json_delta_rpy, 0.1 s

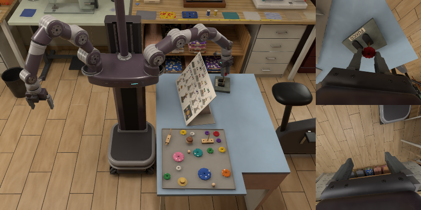R 321 -432 249, 0 0 -100, 0 100 0, 94. L -123 699 101, 18 13 -98, -57 82 0, 38. Base. Camera 1305 183 1374, -66 2 -75, 1 100 1

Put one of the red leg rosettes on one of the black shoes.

{"left": {"position": {"x": 0.0, "y": -0.4, "z": -7.2}, "grip": 0.30}}
